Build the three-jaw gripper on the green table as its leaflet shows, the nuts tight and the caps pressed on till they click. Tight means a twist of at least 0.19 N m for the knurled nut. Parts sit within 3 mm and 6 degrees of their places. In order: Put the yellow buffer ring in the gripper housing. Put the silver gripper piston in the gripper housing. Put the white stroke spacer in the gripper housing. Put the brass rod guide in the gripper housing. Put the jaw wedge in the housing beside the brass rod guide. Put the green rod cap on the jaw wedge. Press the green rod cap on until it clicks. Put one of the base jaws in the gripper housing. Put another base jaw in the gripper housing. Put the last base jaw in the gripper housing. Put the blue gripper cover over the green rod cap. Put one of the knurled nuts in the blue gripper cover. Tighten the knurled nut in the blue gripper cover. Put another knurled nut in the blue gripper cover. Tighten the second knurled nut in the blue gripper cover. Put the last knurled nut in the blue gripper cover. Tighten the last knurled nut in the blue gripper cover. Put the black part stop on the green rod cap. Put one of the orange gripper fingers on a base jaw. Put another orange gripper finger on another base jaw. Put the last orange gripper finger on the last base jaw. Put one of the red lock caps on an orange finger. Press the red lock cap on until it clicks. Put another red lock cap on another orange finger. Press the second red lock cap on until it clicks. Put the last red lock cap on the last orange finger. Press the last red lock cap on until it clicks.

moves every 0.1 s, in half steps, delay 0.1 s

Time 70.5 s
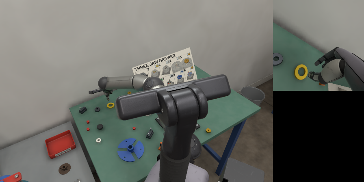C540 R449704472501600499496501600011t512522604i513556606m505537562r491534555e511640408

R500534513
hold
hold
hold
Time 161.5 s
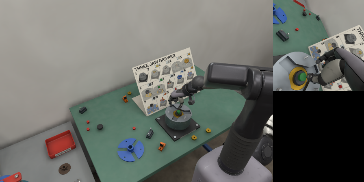C540 R544688433500600500414500551020t513517604i513562605m506537562r492534555e631625394

hold
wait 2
Rt500499500i500501500m500500501
Rt500494501i501508501m499501510
Rt500484501i503518501m498512530
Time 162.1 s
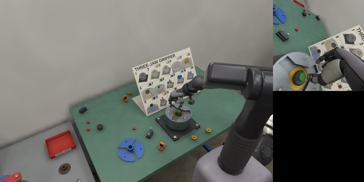C540 R544688432500600500414500551022t513516605i513564606m505536565r492534555e632625394

Rt500477499i505520500m499531539
Rt500479498i505517499m500548532
Ri504511498m501537515
Rm501524502
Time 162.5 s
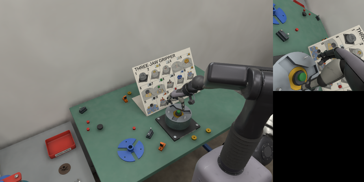C540 R544688432500600500414500551079t513492604i519587605m504579606r492534555e632625394

R498498499m501511498
Rt500499500m501506499
hold
R497488497
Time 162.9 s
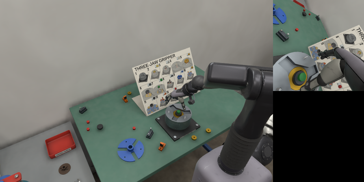C540 R544688432500600500414500551081t512489603i519589604m505589605r492534555e632625394

R495468496
R478454486t500509501i500492501m500491500
R450448469500498500500t500514501i500488501m500488500
R423466451i500487500m500488500
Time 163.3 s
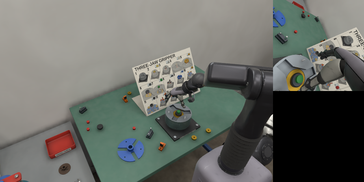C540 R541682431500600500414500551074t512495604i519581606m506582605r492534555e630622393

R405492439500496500500i501489500m500488500e422450515
R398520435t500503499i501489500m500488500e408454519
R396538434500496500500t500503498i500488500m500488500e397462520
R401550435t500509500i500488500m500488500e388470518
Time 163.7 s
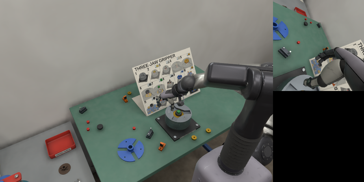C540 R526683421500600500413500549050t513505605i520567605m505567605r492534555e615614396

R405562439500496500500t500511500i500495500m500495500e385482519
R419572445t500511500i500496500m500495500e394500521
R437580457t500500499m500498500
R459578471499498502500t500504499i500495499m500495499r500500499
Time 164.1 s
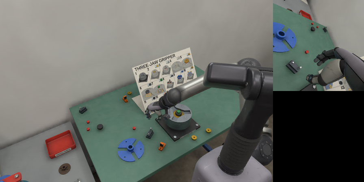C540 R512694412501600500412501548032t513515605i520560605m505560605r492534555e597613399

R477566484t500501500i500499500m500499500r500500501
R491546492t500506500i500498500m500498500r500499500
R495524496t500502500i500502500m500501500r500500501
Rt500503500i500499500m500499500
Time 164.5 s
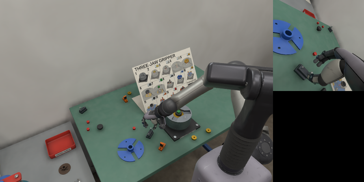C540 R509703410500600500412500547027t513518604i520558605m505558605r492534555e592617402

Rt500501500i500502500m500501500
Ri500501500m500501500
hold
R500502497
R500510497
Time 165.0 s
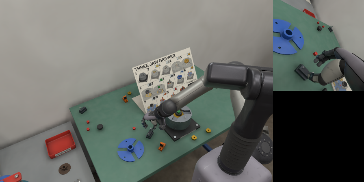C540 R509704410500600500412500547027t513519604i520559605m505559605r492534556e592618402

R500522497502500501500
R500532497
R500538497
R500536497
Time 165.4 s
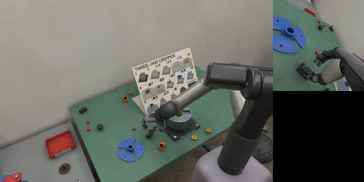C540 R509708410500600500412500547027t513519604i520559605m505559605r492534556e591621404

R498532499
R498528499
R498522499
R500518497
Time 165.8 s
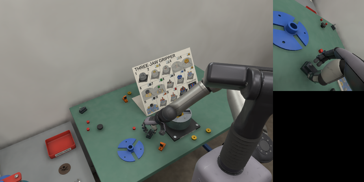C540 R509713410500600500412500547027t513519604i520559605m505559605r492534556e590625406

R501512498
hold
hold
hold
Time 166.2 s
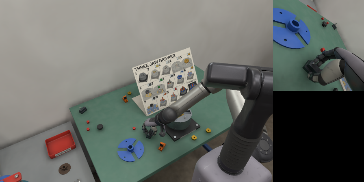C540 R509715410500600500412500547027t513519604i520559605m505559605r492534556e590627407

Rt500504500i500496500m500496500
hold
Rt500504500i500496500m500495500
Rt500504500i500495500m500495500
Rm500495500
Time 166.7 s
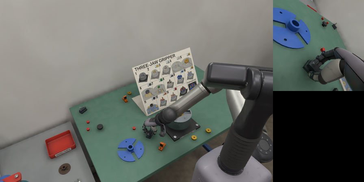C540 R509715410500600500412500547019t513523604i520555605m506555605r492534556e590627407

Rt500503500i500495500m500501500
Rt500504500i500495500m500502500
Rt500503499i499498499m500497499
Rt501510497i499495498m499492498r500500498
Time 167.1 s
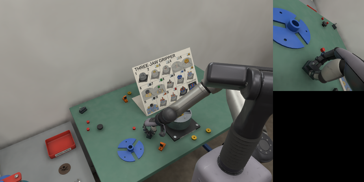C540 R509715410500600500412499547014t513526605i521551606m506554605r492534556e590627407

Rt501518493i498491496m499489496
R498498499t502520492i498490496r500500497
R498492499i498490496m500491496
R498486499t502519493r500500498
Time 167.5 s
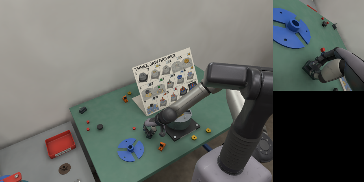C540 R509715410500600500412500547011t513527604i519551605m505551605r492534553e590627407

R498476499m500490496r500500498
R500468497r500500498
R498466496
R498466496r500500498
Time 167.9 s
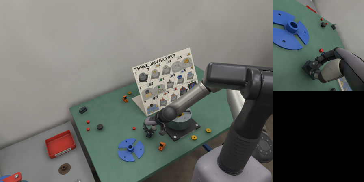C540 R509712410500600500412499547011t513527604i519551605m506550605r492534551e591623405

R498476496
hold
Ri499490497r500501498
hold
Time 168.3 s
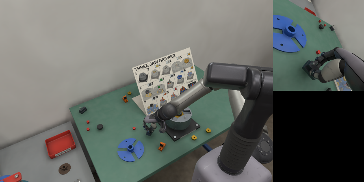C540 R509708410500600500412500547011t513527604i519551605m506550605r492534549e591621404

hold
R502474501500498500500
R505450507500494497500r500501499
R516426518500482497500
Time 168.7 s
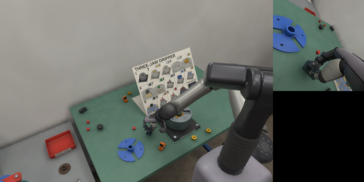C540 R509707410500600500412500547011t513527604i520551605m506551605r492535548e592619403

R525412529501470498500e548452467
R535408542503460500500e584496490
R543412552503452500500
R553418558502444501500
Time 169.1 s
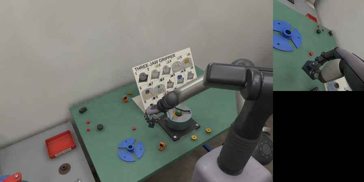C540 R513693416501600501405500532011t513527604i520551605m506551605r492536547e603615400

R567428564500436500500
R578436566502432501500
R588448566503430500500
R595462561504430501500
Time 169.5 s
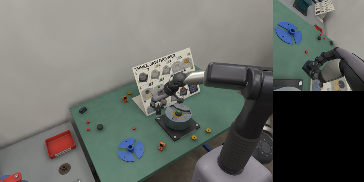C540 R524681427500600502400500498011t513527604i520551605m506551605r492536547e617628403

R594480553504428501500
R586502544504432501500
R564536530503446500500
R538562517503464500500
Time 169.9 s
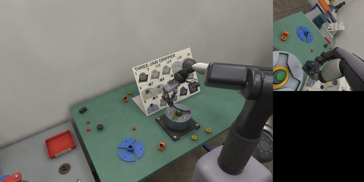C540 R540679436498600504408500460011t513527604i520551605m506551605r492536547e621634404

R519570505
R507558501e503530505
R503536497e502520504
R500516497
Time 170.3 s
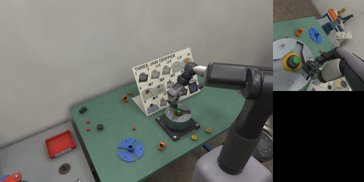C540 R543689438497600504414500449011t513527604i520551605m506551605r492536547e621639405

hold
hold
hold
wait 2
Rm498489495
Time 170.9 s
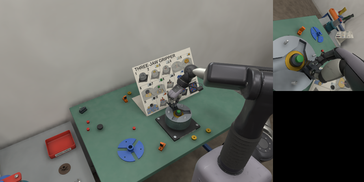C540 R543691438498600505414500450011t513527604i520551605m506551605r492536547e621639405

R498496496
hold
hold
hold
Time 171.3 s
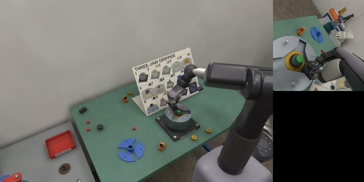C540 R543691437498600505414500450011t513527604i520551605m504550605r492536547e621639405

R501498498500498503500
R505498497501496514500
R508500496502494523500
R507502495502496520500
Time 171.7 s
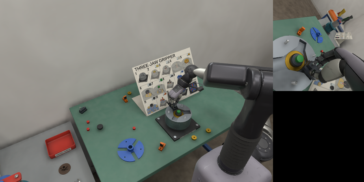C540 R544691437492600505415495448011t513527604i520551605m504550605r492536547e623640404

hold
R500500497
R500500497
hold
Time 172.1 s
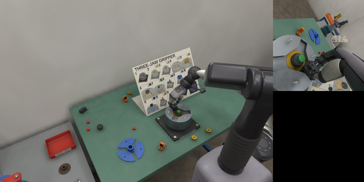C540 R544692437487599505415491447011t513527604i520551605m504550605r492536547e625642403

R503500497
R504498495
hold
R501498496
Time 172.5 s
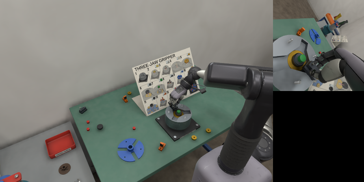C540 R545692437487599505415491447011t513527604i520551605m504550605r492536547e625642403

R500500497498498499500
R498502499497498495500t501519493m501490495
R496504499495500493500
R494506500495500491500
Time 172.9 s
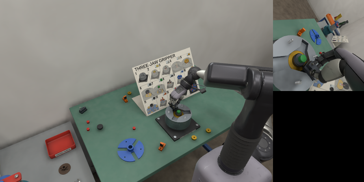C540 R544692437489599503416492447011t513527604i520550605m506550605r492536547e624642404

R494506500495500491500
R494506500496500492500
R494506500496500492500
R496506499
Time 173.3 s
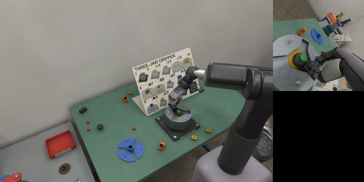C540 R544694437493600501415495447011t513527604i520550605m506550605r492536547e621641405

R497504497500500494500
R498502499
R498500499
hold
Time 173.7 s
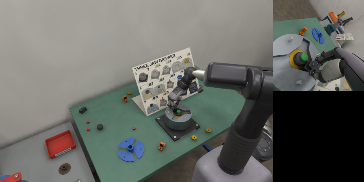C540 R544695438496600500415497447011t513527604i520550605m506550605r492536547e620641406

hold
R500498497
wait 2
Rt500514496i499493498m499493497
Rt500504499i500498499m500498499
Rt500499500i500501500m500501500
R500500497t500498500i500502500m500502500
Rt500497500i500503500m500503500
Rt500496500i500505500m500505500
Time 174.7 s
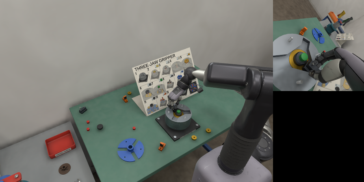C540 R544695437496600500415497447015t513525604i520552605m506552605r492536547e620641406

Rt500493500i500507500m500507500r500499504
Rt500492500m499506500
Rt500493500r500500505
Rt500495500r500499505
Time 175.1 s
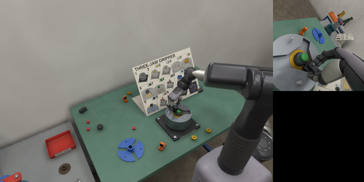C540 R544695437496600500415497447028t513519604i520559605m506559605r492535550e620641406

R498498499t500496500
R498492499r500499503
R498484499t500499501
R498472499t500503501
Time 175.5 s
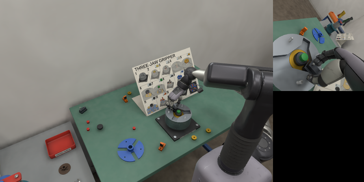C540 R544695437496600500415497447033t513515604i520560605m505560605r492534555e620641406

R498462499t500504500
R500454497500500497500
R498448496500500494500
R497452497500500494500t500501500
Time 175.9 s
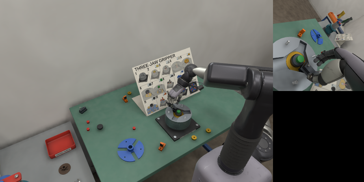C540 R544689438496600501415497447029t513518604i520560605m505560605r492534555e620638405

R497462497500500494500
hold
R498488499
hold
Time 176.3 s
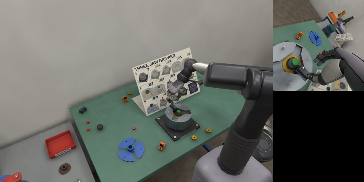C540 R544683437499600500415499447028t513519605i520560605m505560605r492534555e619636405

hold
hold
R507484504500510500500
R518468513501522498500m500499500
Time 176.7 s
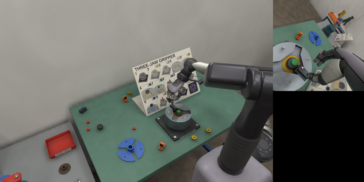C540 R544682438499600500414500448028t513519605i520560605m505560605r492534555e619636405

R533450525501540498500
R546442536501554498500
R553438542500562500500
R555440546502566501500e547494472
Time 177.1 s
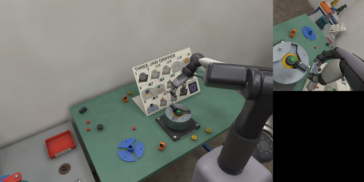C540 R551674443500600500404500473028t513519605i520560605m505559605r492534555e625633401

R557440548502568501500e543498474
R557442550503568500500
R557440553501568498500
R556438555501568498500
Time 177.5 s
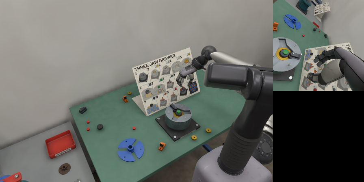C540 R560664452500600501401500511028t513519605i520560605m505559605r492534555e632632397

R555436556502568501500
R555436556503568500500
R555434556503568500500
R553432555501568498500
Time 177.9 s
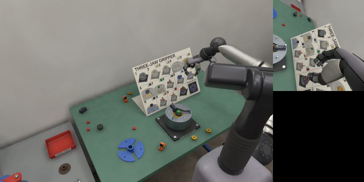C540 R570654462501600501413500549028t513519605i520560605m505559605r492534555e633629394

R551432551501568498500
R551432548501568498500
R549432544501568498500e478466498
R547432540501570498500e474466499
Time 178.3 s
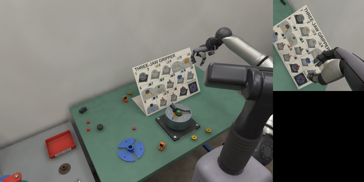C540 R578643470502600501438500578028t513519605i520560605m505559605r492534555e630623393

R546432536501570498500
R544434532501568498500
R544434529501568498500
R542436528503566497500
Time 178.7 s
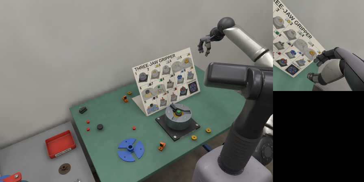C540 R586632477502600500473501596028t513519605i520560605m505559605r492534555e625617393

R539444522503564497500
R534452518501556498500
R527466515501546498500
R521480510501534498500
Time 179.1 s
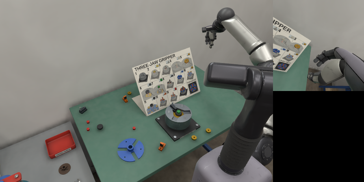C540 R592624480503600500506500600028t513519605i520560605m505559605r492534555e616611394

hold
R504496501
hold
hold
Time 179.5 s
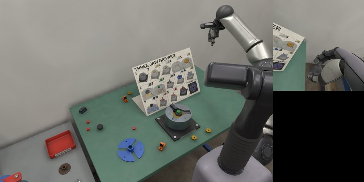C540 R594623481504600500515500599028t513519605i520560605m505559605r492534555e614610394

hold
B500498500
B499490499
B497479498
B496469497
